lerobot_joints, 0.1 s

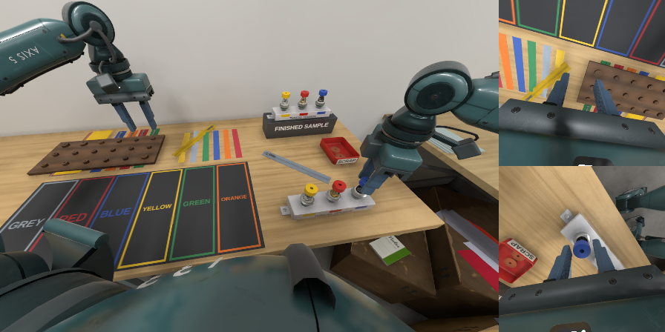R joints 98 46 -88 111 98 -96 -20, 417 -178 84, 0 -2 -100, -100 7 0, 37. L joints 116 73 -99 99 -80 104 -128, 417 404 142, 0 -1 -100, -42 91 -1, 43. Torso joints 252. Base. Head 15 45. Camera 108 21 383, 68 18 -71, 26 -97 0
{"right_j1.pos": 98.1, "right_j2.pos": 46.1, "right_j3.pos": -87.7, "right_j4.pos": 111.3, "right_j5.pos": 98.0, "right_j6.pos": -96.4, "right_j7.pos": -20.3, "right_grip.pos": 34, "left_j1.pos": 115.6, "left_j2.pos": 73.1, "left_j3.pos": -98.5, "left_j4.pos": 99.5, "left_j5.pos": -79.6, "left_j6.pos": 104.1, "left_j7.pos": -127.9, "left_grip.pos": 39, "t1.pos": 252.1, "forward.pos": 0.0, "left.pos": 0.0, "turn_left.pos": 0.0, "pan.pos": 14.9, "tilt.pos": 45.0}

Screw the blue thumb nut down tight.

{"right_j1.pos": 98.1, "right_j2.pos": 46.1, "right_j3.pos": -87.8, "right_j4.pos": 111.3, "right_j5.pos": 98.0, "right_j6.pos": -96.4, "right_j7.pos": -19.9, "right_grip.pos": 0, "left_j1.pos": 115.6, "left_j2.pos": 73.1, "left_j3.pos": -98.6, "left_j4.pos": 99.5, "left_j5.pos": -79.6, "left_j6.pos": 104.1, "left_j7.pos": -127.9, "left_grip.pos": 39, "t1.pos": 252.1, "forward.pos": -0.1, "left.pos": 0.0, "turn_left.pos": 0.0, "pan.pos": 14.9, "tilt.pos": 45.0}
